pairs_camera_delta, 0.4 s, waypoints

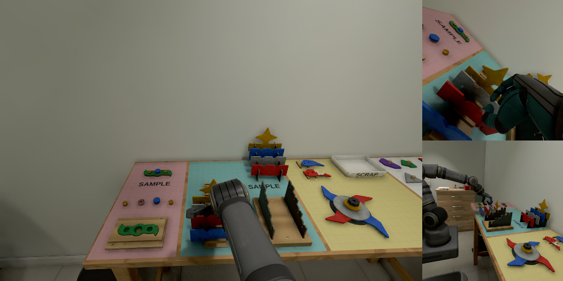R 22 203 554, -1 82 58, 1 -58 82, 2, tips 15 28 90, 15 50 92, 5 37 62. Base. Camera 528, 0 -87 -50

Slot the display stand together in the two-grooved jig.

position x=-9 y=+11 z=+2 rotation rx=+0.0 ry=+2.0 rz=+1.1 grip=-1 thumb thumb_x=+0 thumb_y=+1 thumb_z=+0 index index_x=+0 index_y=+0 index_z=+0 middle middle_x=+0 middle_y=-1 middle_z=+0 | base forward=+0 left=+0 turn_left=+0.0
